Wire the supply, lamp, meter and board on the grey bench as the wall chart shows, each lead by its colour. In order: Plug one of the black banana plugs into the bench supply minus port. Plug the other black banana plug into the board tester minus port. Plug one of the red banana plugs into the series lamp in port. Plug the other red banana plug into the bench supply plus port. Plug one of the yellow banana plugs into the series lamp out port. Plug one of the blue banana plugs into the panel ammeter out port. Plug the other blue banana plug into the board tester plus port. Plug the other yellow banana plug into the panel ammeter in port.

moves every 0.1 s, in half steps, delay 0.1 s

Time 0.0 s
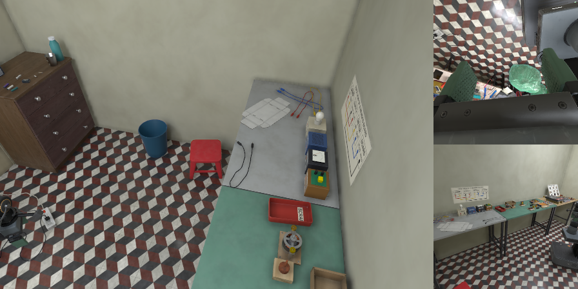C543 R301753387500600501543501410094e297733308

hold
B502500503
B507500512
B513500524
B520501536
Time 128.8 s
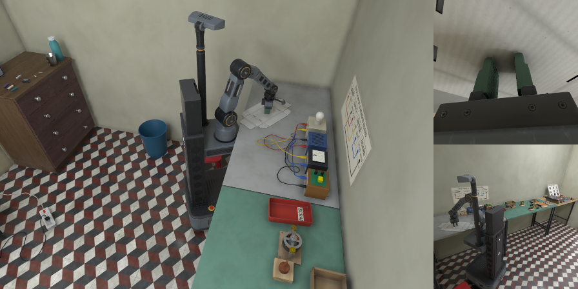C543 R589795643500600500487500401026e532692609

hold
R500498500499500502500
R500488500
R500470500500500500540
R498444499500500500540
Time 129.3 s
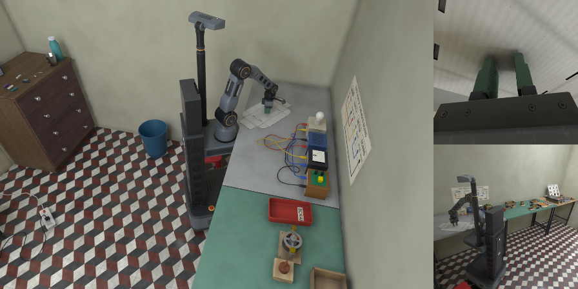C543 R589794643500600500487500401026e532692609

R498424496500500500540
R492410491500500500540
R485404486500500500540
R477404480499500502540
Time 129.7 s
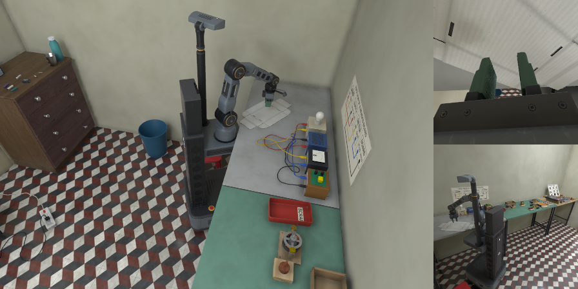C543 R587775642500600500487500401038e523690603

R475410476499500502540
R475420476500500500540
R479436481500500500534
R487458487
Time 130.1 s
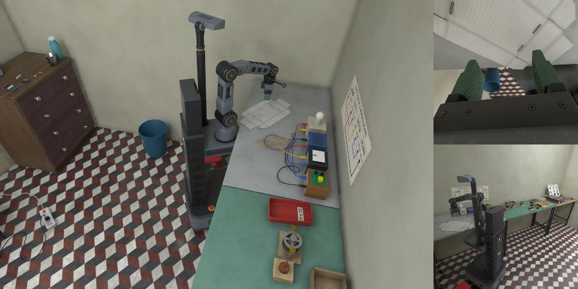C543 R582756637500600500487500401074e511689596

R493476492
R497490498
hold
hold
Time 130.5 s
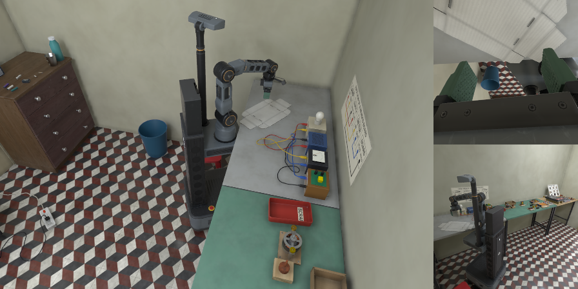C543 R580752635500600500487500401094e508689594

hold
hold
hold
hold
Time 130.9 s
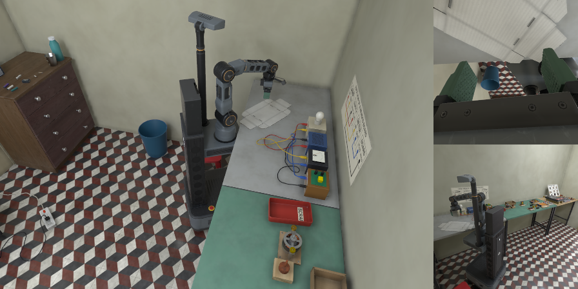C543 R580752636500600500487500401094e508689594

hold
hold
hold
hold
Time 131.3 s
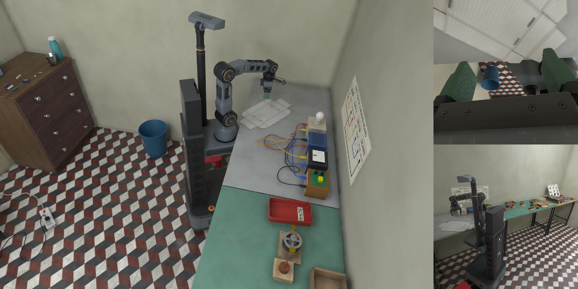C543 R580752636500600500487500401094e508689594

done
